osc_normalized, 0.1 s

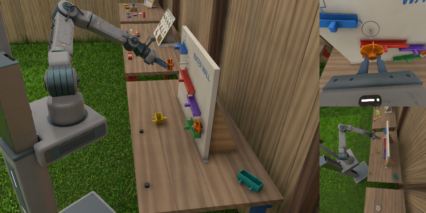R 684 36 336, 65 -48 -58, -60 -80 -1, 23. Base. Camera -401 -986 967, 61 60 -52, 71 -71 2

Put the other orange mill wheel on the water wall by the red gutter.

[0.022, -0.012, 0.006, 0.000, 0.000, 0.000, 1.00, 0.000, 0.000, 0.000]
